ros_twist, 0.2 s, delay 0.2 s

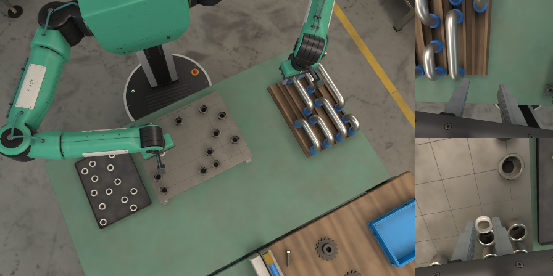R 521 -83 978, 0 -2 -100, 14 -99 1, 24. L 435 442 1076, -1 0 -100, 0 -100 0, 42. Base. Camera 784 20 2081, -23 7 -97, 32 95 -1

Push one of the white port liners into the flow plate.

right_twist: {linear: {x: 0.028, y: 0.238, z: 0.000}, angular: {x: 0.00, y: 0.00, z: 0.00}}
right_gripper: {position: 0.019}
left_twist: {linear: {x: -0.001, y: -0.001, z: 0.002}, angular: {x: 0.00, y: 0.00, z: 0.00}}
left_gripper: {position: 0.042}
cmd_vel: {linear: {x: 0.000, y: 0.000}, angular: {z: 0.00}}
